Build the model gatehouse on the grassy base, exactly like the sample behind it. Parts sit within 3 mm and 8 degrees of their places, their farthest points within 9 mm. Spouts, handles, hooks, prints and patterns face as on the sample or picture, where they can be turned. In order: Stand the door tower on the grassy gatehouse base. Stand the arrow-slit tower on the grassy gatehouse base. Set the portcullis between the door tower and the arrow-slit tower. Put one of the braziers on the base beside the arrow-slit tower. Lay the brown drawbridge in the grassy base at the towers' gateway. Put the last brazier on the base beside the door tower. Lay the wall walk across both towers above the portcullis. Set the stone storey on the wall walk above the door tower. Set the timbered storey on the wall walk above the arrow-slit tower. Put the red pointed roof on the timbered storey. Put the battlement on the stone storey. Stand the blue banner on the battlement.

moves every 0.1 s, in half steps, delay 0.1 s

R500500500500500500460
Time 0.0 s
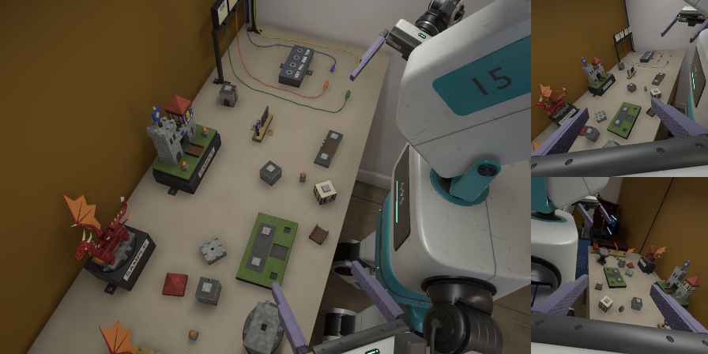C557 R564650401437535430423485562128e626698458 L520645295470547583595511528128e550681207

R493504505500502500460
R485508511501506497460
R468516522503512497500
R449524538504518494460
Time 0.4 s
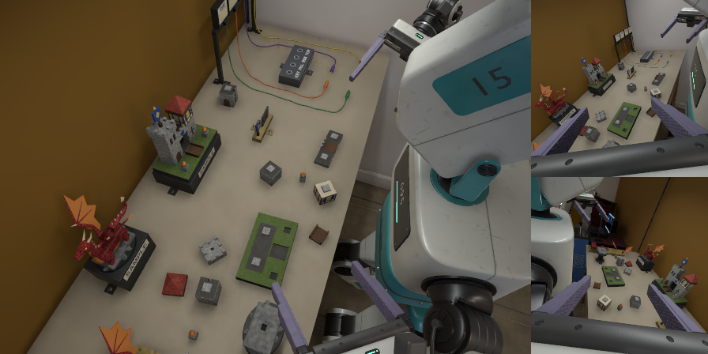C557 R561651403436536432425486564105e626698457 L520645295470547583595511528128e550681207

R434534553503522492474
R422538562505526491500
R418540566505530491500e516486502
R417542565507532491500e516478506
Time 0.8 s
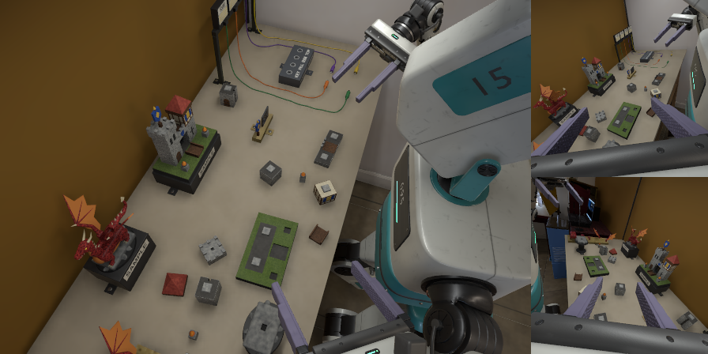C557 R546658415428542445436488576068e627698457 L520645295470547583595511528128e550681207

R413544562504532489500e511474510
R413544560503534488500
R414546557503534488500
R412546554502534490500
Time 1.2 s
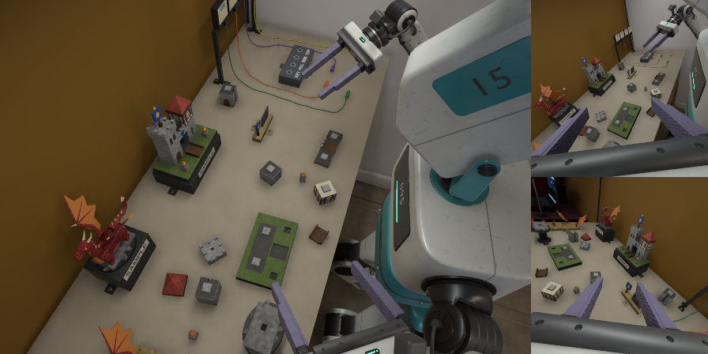C557 R527668428421550465454491588068e630692460 L520645295470547583595511528128e550681207

R412546554500536489500
R412546554500536489500
R414546553500534489500
R414546553499534487500
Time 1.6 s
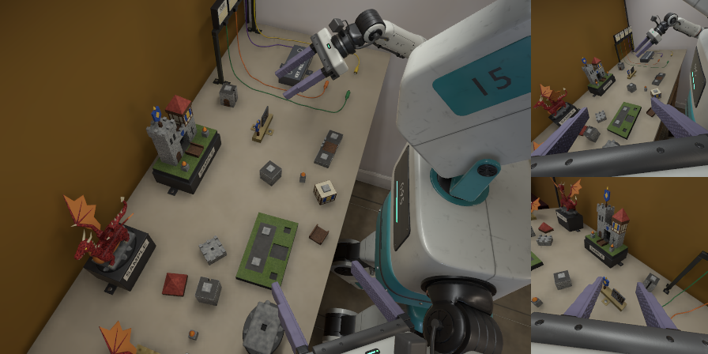C557 R508679439420558485477494597068e626679465 L520645295470547583595511528128e550681207

R414544553497534488500
R417544554498534490500
R417544556496534491500
R417544556495534489500e410406498
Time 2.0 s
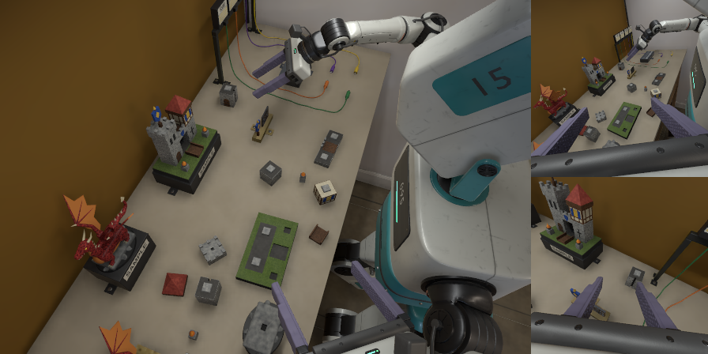C557 R490689451424565503501496600068e614659471 L520645295470547583595511528128e550681207

R422542551496532491500
R430538544495528493500
R447526534496520495500
R466516521497514497500
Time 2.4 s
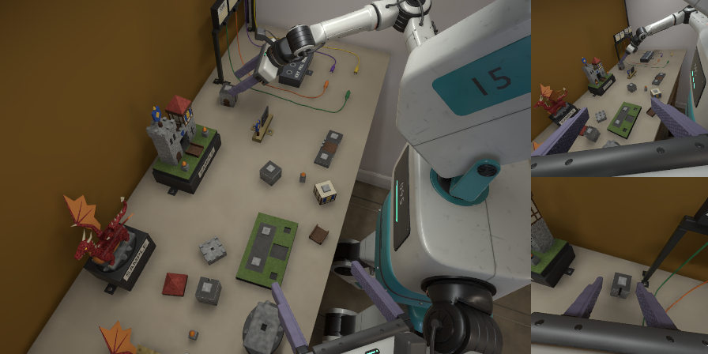C557 R474698462431571517523499597068e595642469 L520645295470547583595511528128e550681207

R482506510
R493502503
hold
hold
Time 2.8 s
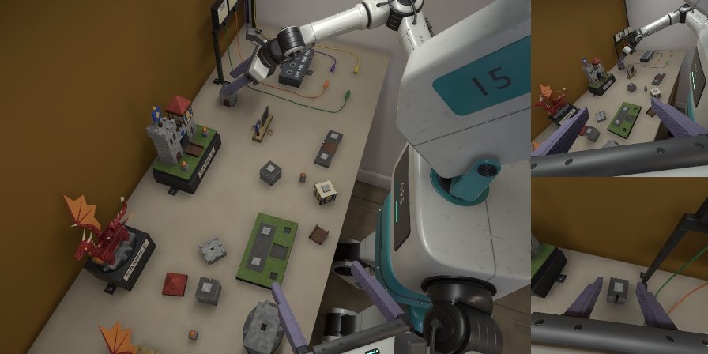C557 R471699464433572519527500596068e589639467 L520645295470547583595511528128e550681207

R500500500
R496510502500502500500
R493524503
R488542503e480494494
R485552505499502498500e472492490
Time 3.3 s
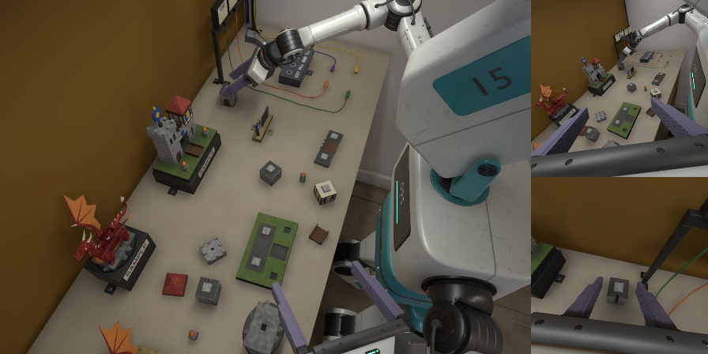C557 R470702464433571519528500596068e587639467 L520645295470547583595511528128e550681207

R486544504e471488489
R490530502e478488490
R496514502e489492494
hold
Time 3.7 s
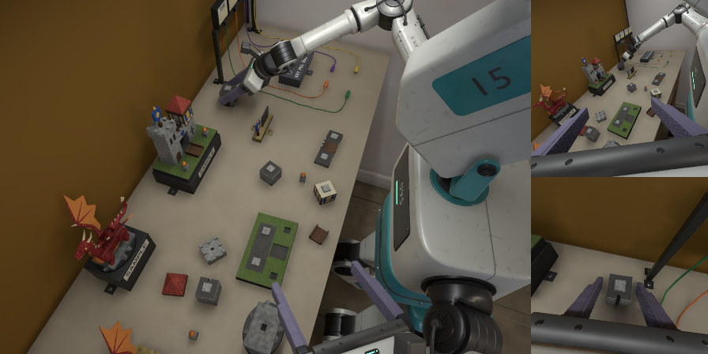C557 R467711465434572520528500596068e581637465 L520645295470547583595511528128e550681207

R500500500
R500500500500500500460
R500500500500500500460
R500500500500500500460
hold
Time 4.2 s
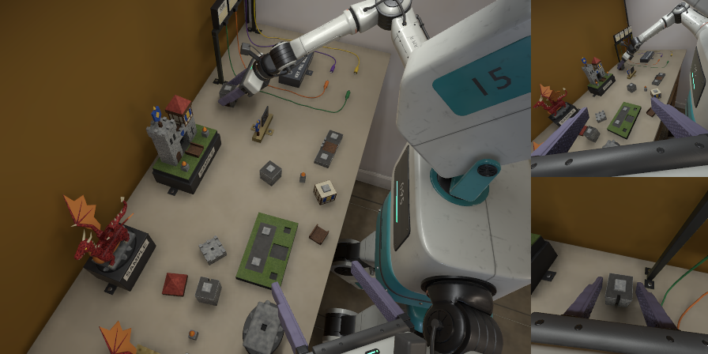C557 R467712465434572520528500596068e581636464 L520645295470547583595511528128e550681207

hold
R500500500500500500460
R500500500500500500490
R500500500500500500490
R500500500500500500490
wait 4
R500486500
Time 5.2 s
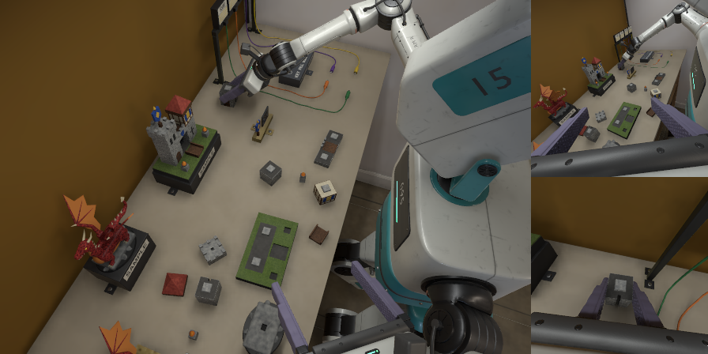C557 R467712465434572520529500596043e581636464 L520645295470547583595511528128e550681207

R500472496500498500500
R504460474500488500500
R512458451500478500500
R516466436500470500500
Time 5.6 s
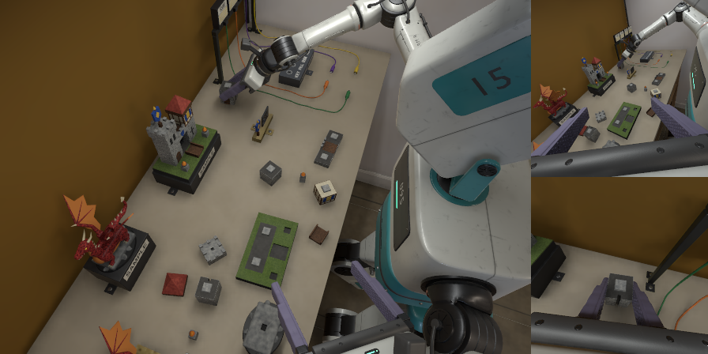C557 R468706461433572516523500597043e583635464 L520645295470547583595511528128e550681207

R518480427500464500500
R518488422498462501500
R520490421498462501500
R520488421500462500500
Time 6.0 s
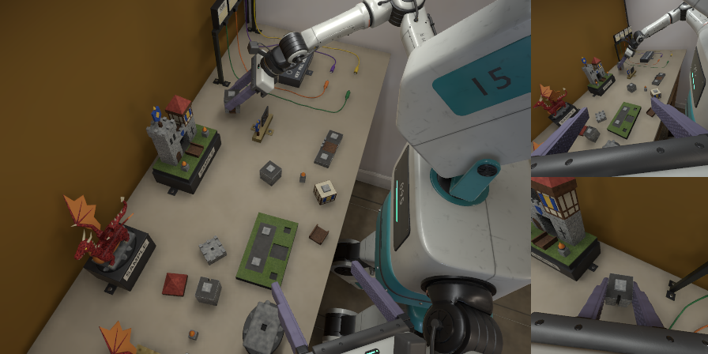C557 R472701445431572497496500600043e589635466 L520645295470547583595511528128e550681207

R521488423500462500500
R523488422500460500500
R523490422500460500500
R523490422500462500500e497512503
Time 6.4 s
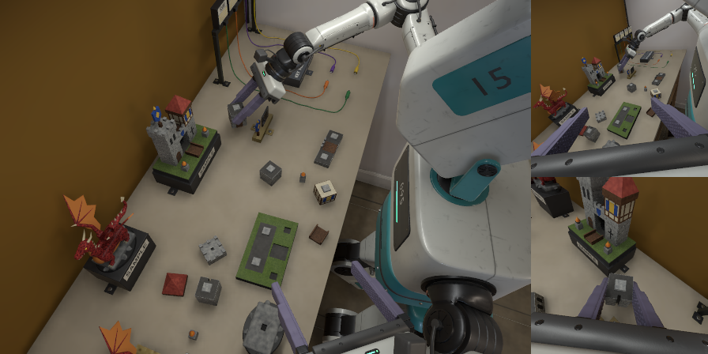C557 R477699428434572477467500594043e591636467 L520645295470547583595511528128e550681207

R524488424500462500500e493514503
R524488424500462500500
R524488424498462501500
R526488423500462500500
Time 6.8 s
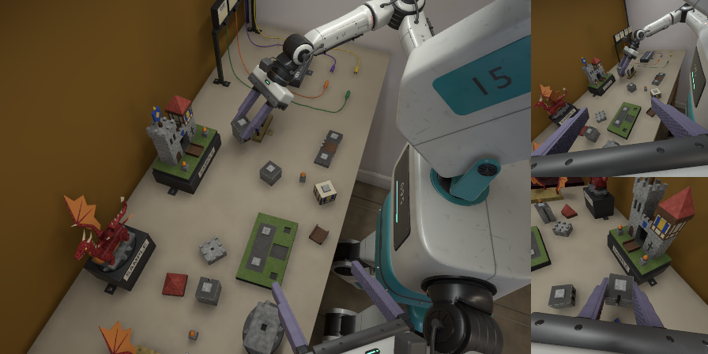C557 R482696411444572460442500581043e589638467 L520645295470547583595511528128e550681207

R526488423500462500500e474486490
R526490423500462500500e468488488
R525490426500462500500e468486486
R527490427500462500500e466480482
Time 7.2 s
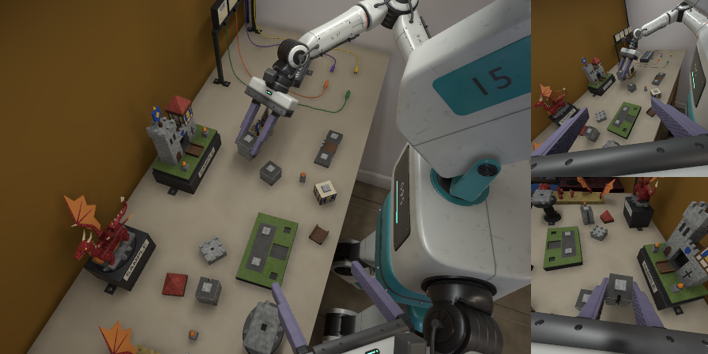C557 R487694394458572445421500561043e583636465 L520645295470547583595511528128e550681207

R529492426498462501500e465478480
R537502425498462501500e463484479
R544514426500464500500e465486480
R549528433500470500500e470490482
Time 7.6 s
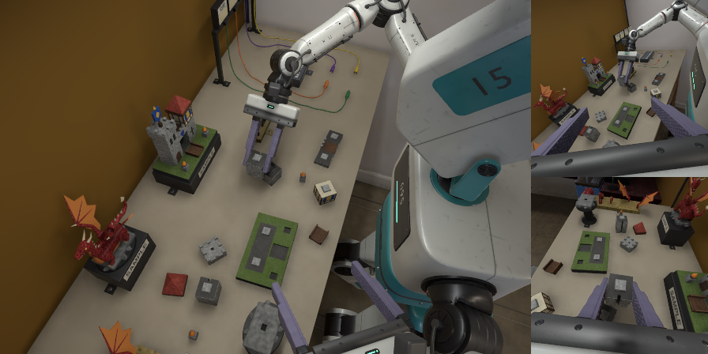C557 R495694378475572435407500536043e576632461 L520645295470547583595511528128e550681207

R550542444500476500500
R550550459500484500500
R545552474500490500500
R535542485
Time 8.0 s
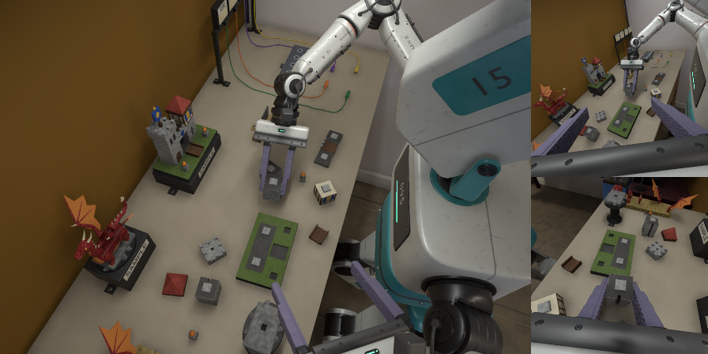C557 R505703367485572432402500521043e570631458 L520645295470547583595511528128e550681207

R523530492
R512514497e499500498
Re501494497
hold
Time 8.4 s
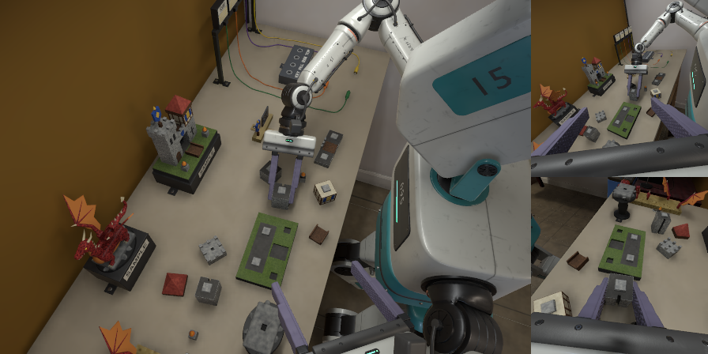C557 R510709365486572432402500520043e570633459 L520645295470547583595511528128e550681207

R500500500
hold
R500506500497500499500
R500512500
R498512501
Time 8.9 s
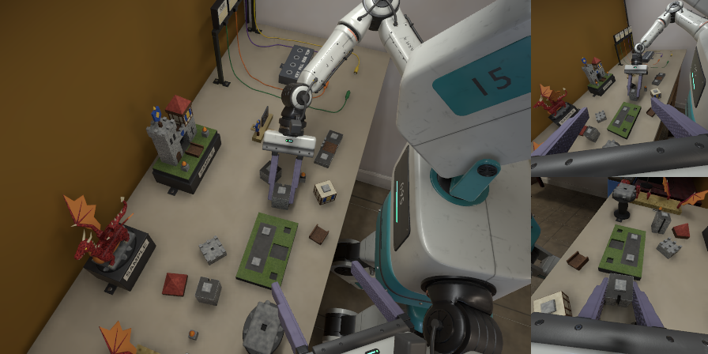C557 R510709365486572432402500520043e570633459 L520645295470547583595511528128e550681207

R498510501
R500508500
R500506500
R500506500
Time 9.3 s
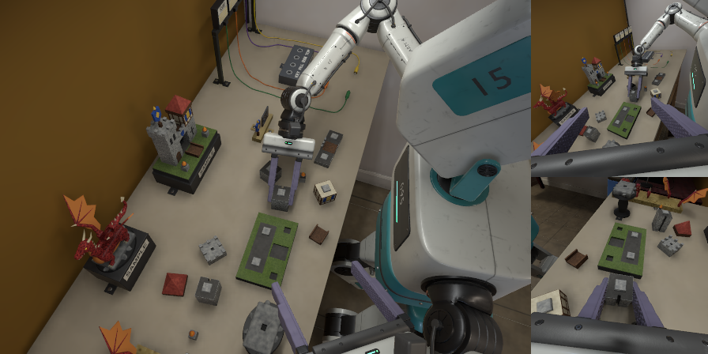C557 R509712365486571431402500520043e569634459 L520645295470547583595511528128e550681207

hold
hold
R500504500
R500502500500500500514
R500500500
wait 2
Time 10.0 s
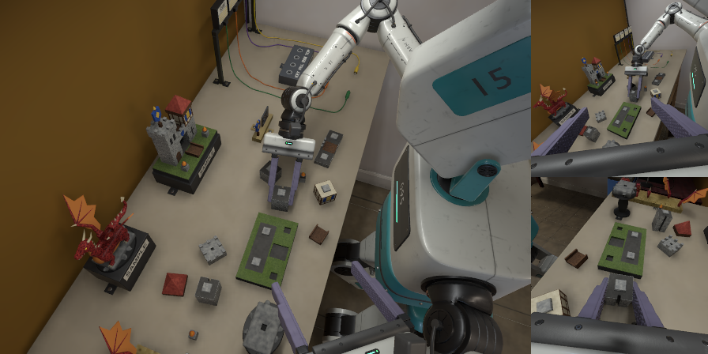C557 R509712365486572432402500520043e569634459 L520645295470547583595511528128e550681207

hold
hold
R500498500
R502488504
R501474508
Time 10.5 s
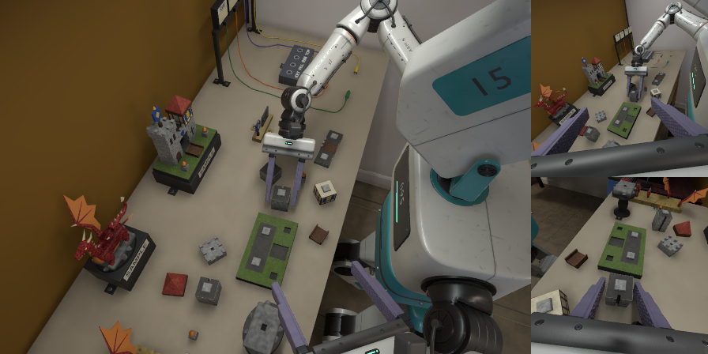C557 R509711365486571431402500520057e569634459 L520645295470547583595511528128e550681207

R504452514
R504440518502500499510
R505456515508500499500
R501480508512500497500
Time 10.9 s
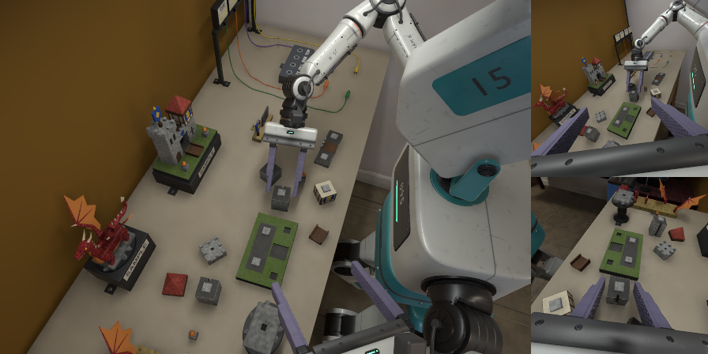C557 R510702368486572432402500520057e574631460 L520645295470547583595511528128e550681207

hold
R499500503
R499500503500500500500
R500500500
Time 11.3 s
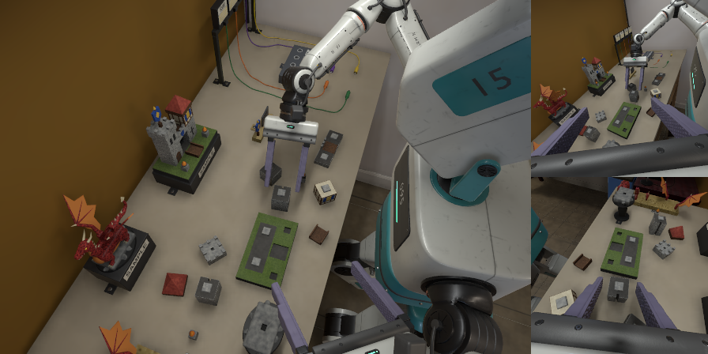C557 R510700369487575436402500520067e575627458 L520645295470547583595511528128e550681207

hold
hold
hold
R498512496
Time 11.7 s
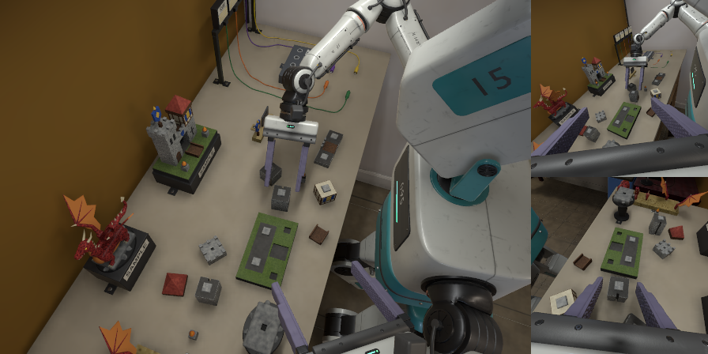C557 R510700369487576436402500520067e575627458 L520645295470547583595511528128e550681207

R499526492
R499542487
R495550485
R496544486
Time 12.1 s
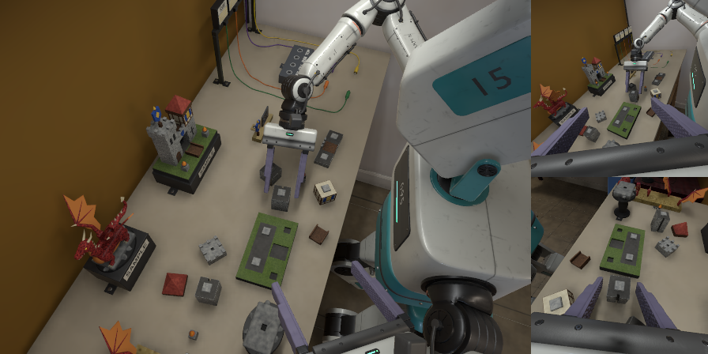C557 R510706367487576436402500520067e572628457 L520645295470547583595511528128e550681207

R498530490500502500500
R500516496
hold
R500500500
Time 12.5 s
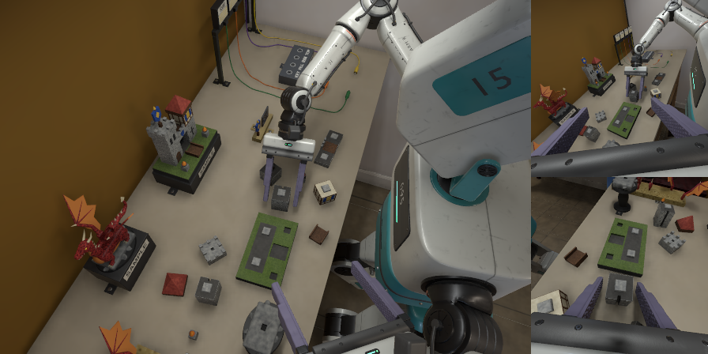C557 R509712365487576436402500520067e568630456 L520645295470547583595511528128e550681207

R500498500500500500460
R500500500500500500460
R500500500500500500460
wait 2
R500500500500500500460
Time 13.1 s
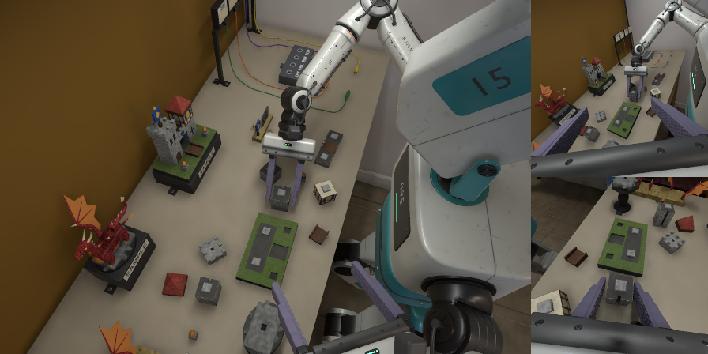C557 R510712365487576436402500521045e568630456 L520645295470547583595511528128e550681207

R500500500500500500490
R500500500500500500490
R500500500500500500490
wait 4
R500488500
R503476501
R512472503
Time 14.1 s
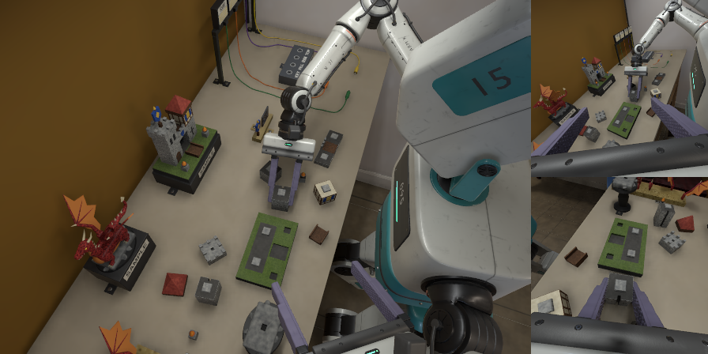C557 R509711365487576436402500521043e568629456 L520645295470547583595511528128e550681207

R525478507
R523496507500498500500
R513512505
R505514502
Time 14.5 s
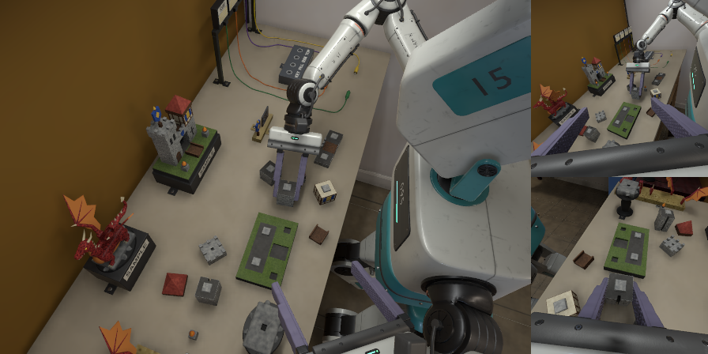C557 R513707366487576436402500520043e573628458 L520645295470547583595511528128e550681207

hold
hold
hold
R500506500
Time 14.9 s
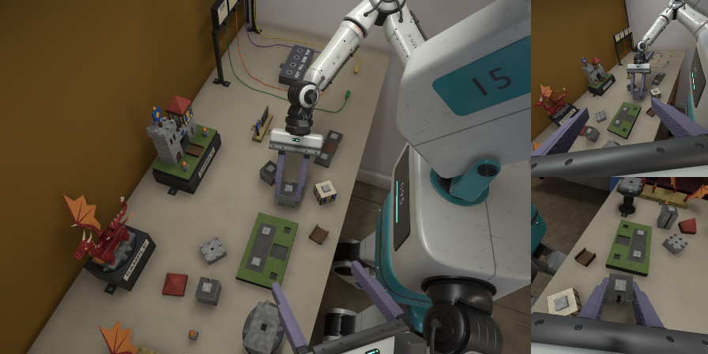C557 R514709367487576436402500520043e572629458 L520645295470547583595511528128e550681207

R498512501
R500512500
R500510500
R500508500501500502500
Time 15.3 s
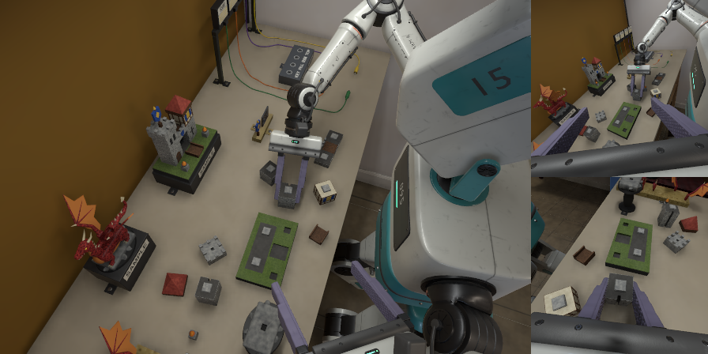C557 R514711367487576436402500520043e572629458 L520645295470547583595511528128e550681207

R500506500
R500504500
hold
hold
R500492500
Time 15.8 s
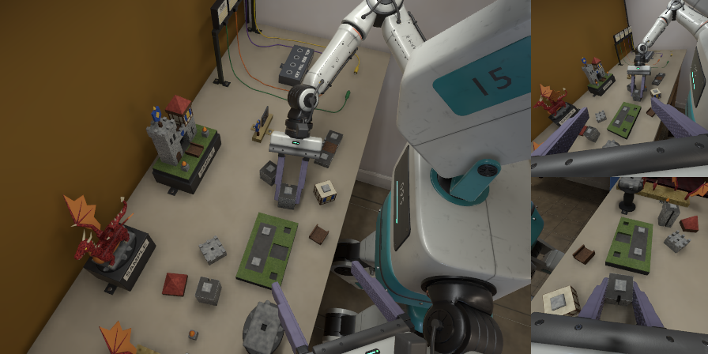C557 R514712367487576436402500520043e571630458 L520645295470547583595511528128e550681207

R500478500
R500454500
R500440500
R499448498
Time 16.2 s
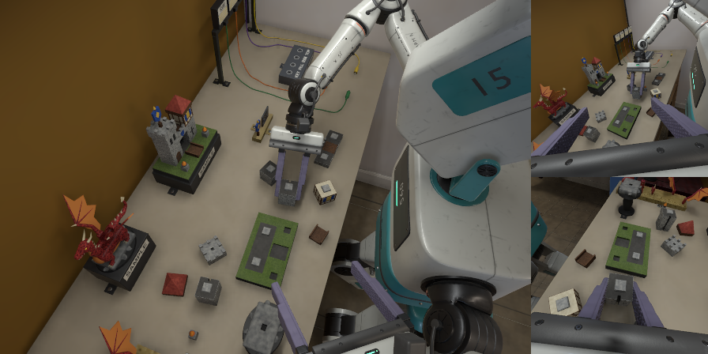C557 R514705367487576436402499520043e573628458 L520645295470547583595511528128e550681207

R499464498
R500482500
hold
hold
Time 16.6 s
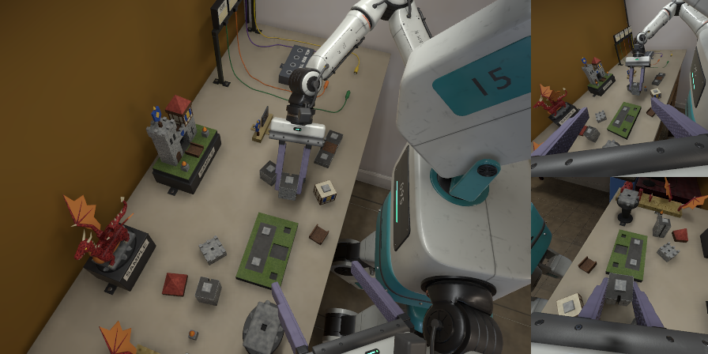C557 R514699367487576436402499520043e576625458 L520645295470547583595511528128e550681207

hold
R500496500 L500496500
R500484500e499488503 L500484500e500484500
R500466500e499470503 L500468500e499468503
R500454500e501456502 L500454500e500456500
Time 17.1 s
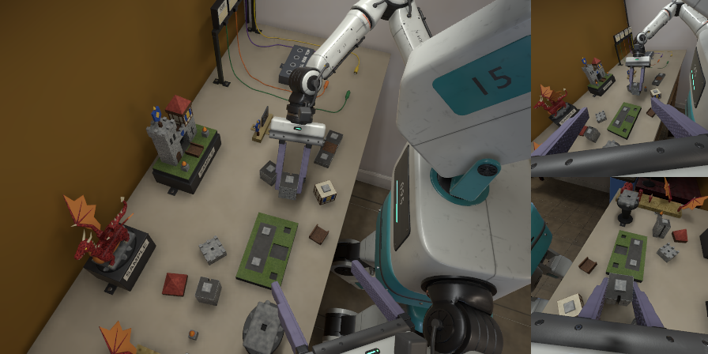C557 R514697367487576436402500520043e576624458 L520644295470547583595511528128e550679207

R500446500e504454500 L500448500e502446495
R500450500e504456500 L500450500e502448495
R500458500e500460500 L500458500e502458499
R500460500e500460500 L500460500e500460500
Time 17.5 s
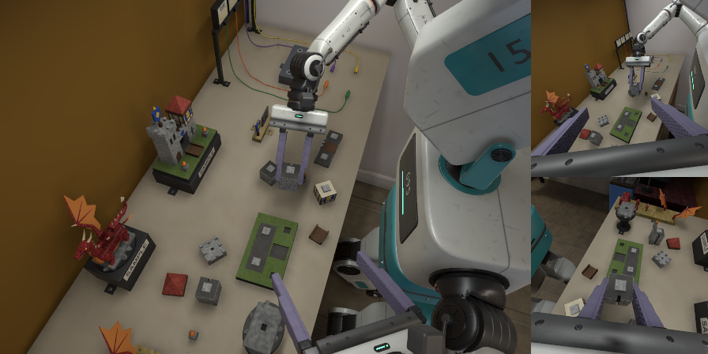C557 R514686367487576436402499520043e577614458 L520633295470547583595511528128e550668206

R500462500e500462500 L500462500e498464501
R500470500e498464501 L500470500e498474505
R500486500e496476502 L500486500e497490508
Re498492501
